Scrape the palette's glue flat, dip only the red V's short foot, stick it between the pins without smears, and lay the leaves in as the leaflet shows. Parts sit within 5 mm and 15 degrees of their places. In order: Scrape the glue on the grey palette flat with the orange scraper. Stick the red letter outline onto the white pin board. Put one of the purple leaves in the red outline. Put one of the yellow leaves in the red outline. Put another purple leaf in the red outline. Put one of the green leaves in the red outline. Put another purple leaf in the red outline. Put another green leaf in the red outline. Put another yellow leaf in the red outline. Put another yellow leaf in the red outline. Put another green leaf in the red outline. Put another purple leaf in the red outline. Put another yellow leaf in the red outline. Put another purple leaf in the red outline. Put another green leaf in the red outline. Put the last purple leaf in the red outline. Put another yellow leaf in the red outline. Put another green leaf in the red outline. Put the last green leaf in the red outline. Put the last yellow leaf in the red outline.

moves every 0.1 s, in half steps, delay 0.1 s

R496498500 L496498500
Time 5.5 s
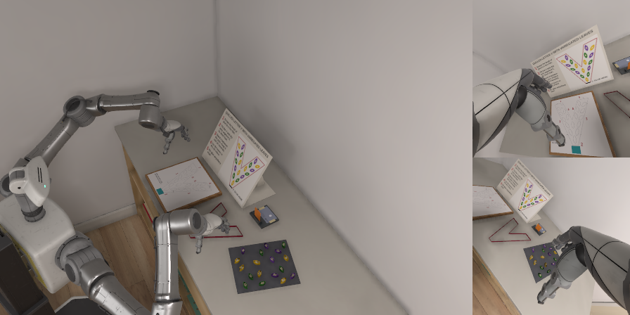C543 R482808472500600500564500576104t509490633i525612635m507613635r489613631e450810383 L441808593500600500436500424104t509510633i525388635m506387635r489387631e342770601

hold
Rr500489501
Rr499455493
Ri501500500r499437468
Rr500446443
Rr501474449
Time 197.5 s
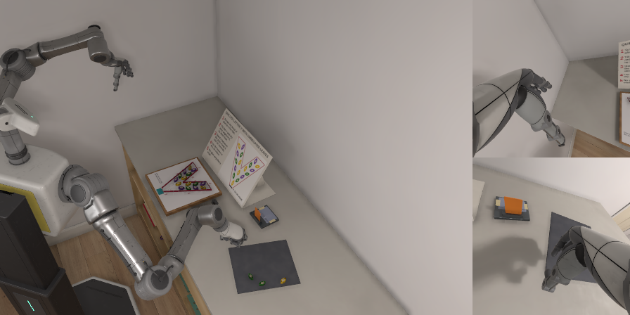C543 R506879516489598516597515478019t516526623i517575624m507547580r490543572e435830440 L378767654500600500472500404104t509510633i525388635m506387635r489387631e284729622

R560502403494566506500e510510520
R560502405494564506500e516506524
R562500405494564508500e523502528
R560500405496564508500e529500533
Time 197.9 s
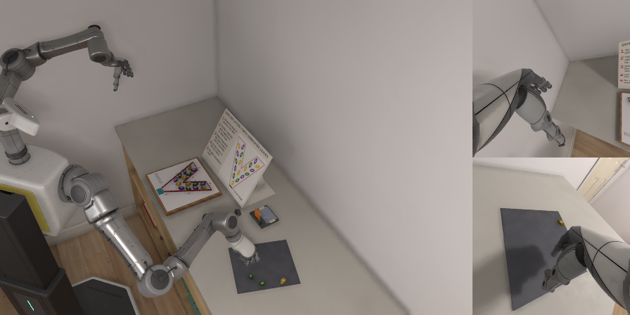C543 R519880497491598518576518437019t516526623i517575624m507547580r490543572e437831444 L378768654500600500472500404104t509510633i525388635m506387635r489387631e284729622

R558500405496562510500
R552502411496556510500
R541504429496544508500
R527508450496532506500
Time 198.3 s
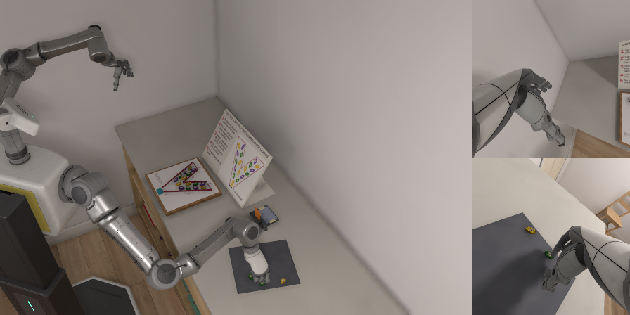C543 R531880479492598520545521413019t516526623i517575624m507547580r490543572e444829450 L378768654500600500472500404104t509510633i525388635m506387635r489387631e284729622

R512504474498518504500
hold
R496498498
hold
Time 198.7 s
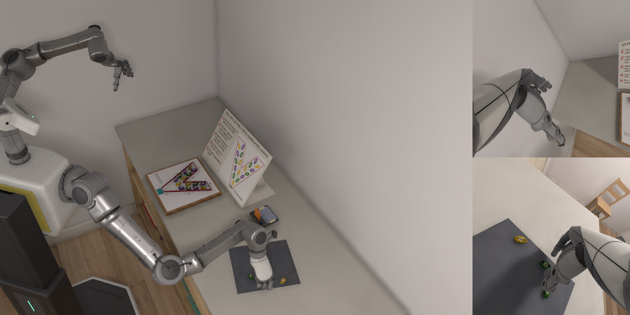C543 R533881476492598520537521410019t516526623i517575624m507547580r490543572e446829452 L378768654500600500472500404104t509510633i525388635m506387635r489387631e284729622

R496502498t500502500i500497500
R498516498500496498500t501506500i501494500
R500530498498494498500
R498532498t501506500i501494500
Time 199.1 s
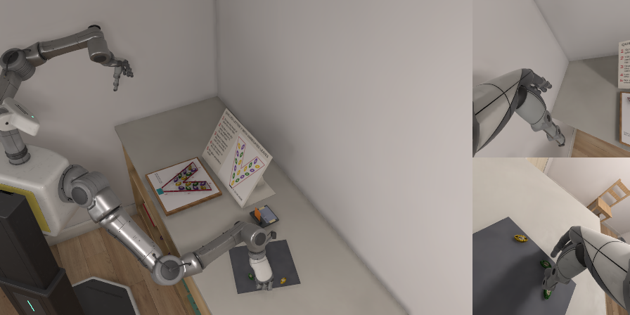C543 R533885476492598519539520410012t516531623i518570624m507547580r490543572e445830453 L378768654500600500472500404104t509510633i525388635m506387635r489387631e284729622

R498524498500498498500t501506500i501494500
R498512498t501506500i501494500
Rt501506500i500494500
Rt501505500i500494500
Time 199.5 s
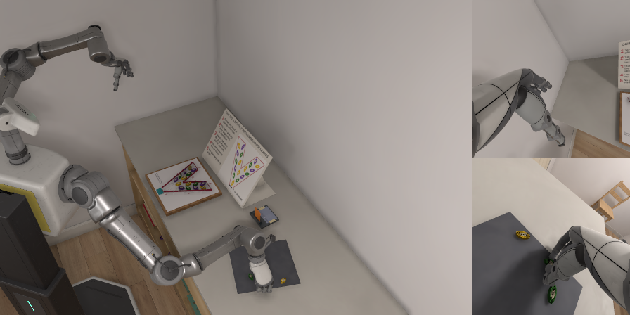C543 R533888476492598518540520411003t517537623i519564624m507547580r490543572e444831453 L378768654500600500472500404104t509510633i525388635m506387635r489387631e284729622

Rt500502499i500498499
Rt500503498i500497498m500500498r500500497
Rm500500496
Rr500500497
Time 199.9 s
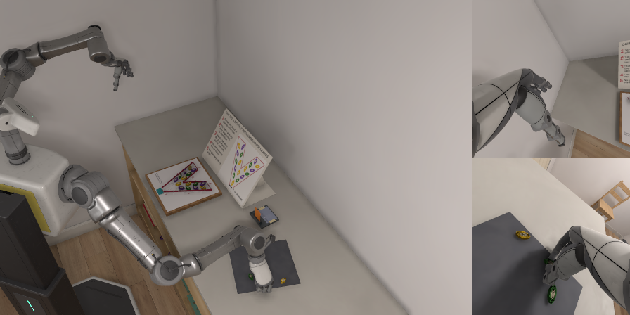C543 R533888476492598518540520411002t517537622i519563624m507547578r490543569e444831453 L378768654500600500472500404104t509510633i525388635m506387635r489387631e284729622

R496494500m500500497r500500497
R496492500
R498488498m500500498r500501498
R498478498
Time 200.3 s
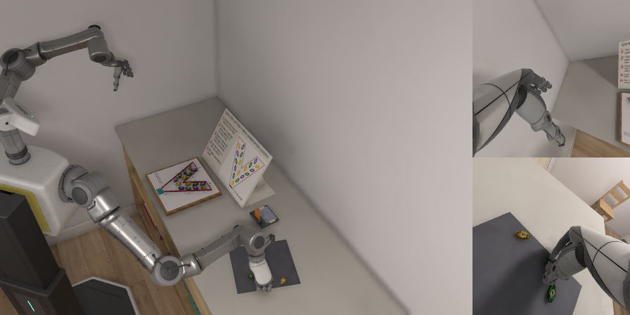C543 R533887476492598519540520411002t518537622i519563624m507547575r490544566e444831453 L378768654500600500472500404104t509510633i525388635m506387635r489387631e284729622

R496468502500498500500e508486492
R486464516500486500500
R475466534500472500500
R457472559500452498500
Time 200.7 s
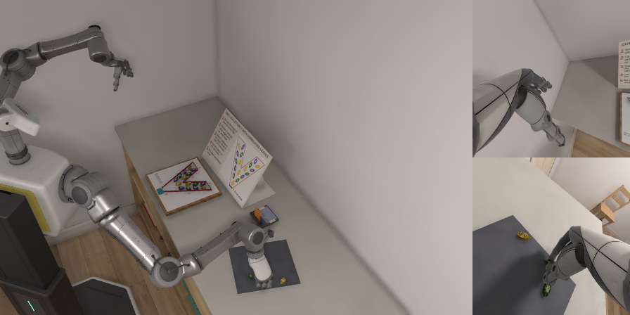C543 R530881479491598517549520415002t518537622i519563624m507547574r490544566e444829449 L378768654500600500472500404104t509510633i525388635m506387635r489387631e284729622

R443480579500436498500
R434486591500428498500e479492466
R432492593500426498500e485488470
R432494595502426498500e488488476
